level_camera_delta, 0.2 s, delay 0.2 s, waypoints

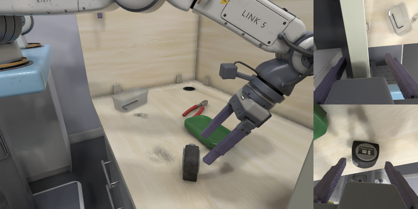R 108 256 344, -55 83 10, -16 2 -99, 80. L -251 -23 889, 0 100 0, 43 0 -90, 80. Camera 340, -1 41 91, 100 2 0

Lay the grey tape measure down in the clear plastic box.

R498507500499506502501 L500500500
